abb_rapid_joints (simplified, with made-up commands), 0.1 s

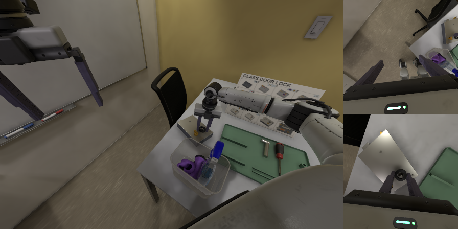R joints 59 58 -68 87 -106 85 61, 485 -375 68, 0 0 -100, -56 -83 0, 42. L joints 128 25 -105 83 -57 97 -125, 465 121 407, 0 0 -100, 0 -100 0, 128. Torso joints 373. Base. Head -23 43. Camera 146 -32 597, 67 -29 -68, -39 -92 0
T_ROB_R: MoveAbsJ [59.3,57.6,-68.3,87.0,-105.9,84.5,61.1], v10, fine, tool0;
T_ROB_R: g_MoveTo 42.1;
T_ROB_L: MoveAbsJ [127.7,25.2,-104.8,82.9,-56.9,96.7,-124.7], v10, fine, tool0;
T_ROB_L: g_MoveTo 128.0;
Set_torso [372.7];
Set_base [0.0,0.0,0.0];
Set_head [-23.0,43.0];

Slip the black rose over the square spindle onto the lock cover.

T_ROB_R: MoveAbsJ [58.8,57.3,-68.4,86.5,-106.1,83.9,60.9], v40, fine, tool0;
T_ROB_R: g_MoveTo 33.9;
